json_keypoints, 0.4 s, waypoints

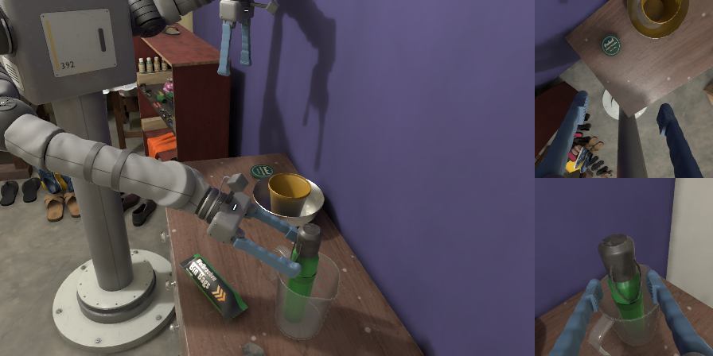R 891 -29 183, 84 41 -35, 43 -90 -1, 66. L 440 251 364, 2 -2 -100, 26 -97 2, 103. Camera 1138 -456 673, -51 66 -56, 75 66 9
{"right": {"points": [790.4, -78.3, 225.6, 872.7, 9.7, 183.7, 910.1, -68.0, 182.8]}, "left": {"points": [437.6, 252.9, 483.5, 455.8, 191.3, 364.9, 424.0, 310.4, 362.3]}}

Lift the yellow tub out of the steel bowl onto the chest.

{"right": {"points": [720.2, -114.0, 299.1, 803.0, -26.0, 258.2, 840.3, -103.8, 257.2]}, "left": {"points": [477.5, 250.7, 501.9, 505.7, 219.8, 384.8, 468.7, 272.8, 379.8]}}
